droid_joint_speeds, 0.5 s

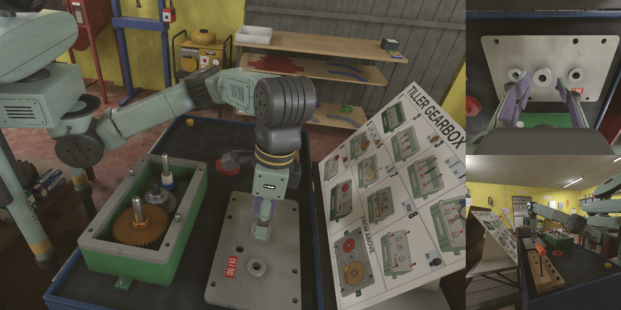R joints -11 113 75 82 69 107 117, 665 -293 73, 0 0 -100, -25 -97 0, 51. Torso joints 600. Base. Camera 558 -651 480, 9 81 -58, 100 -7 6

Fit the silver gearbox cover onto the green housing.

[-0.04, -0.07, 0.05, 0.11, 0.05, -0.08, -0.03, 0.57, 0.000, 0.000, 0.000, 0.000]
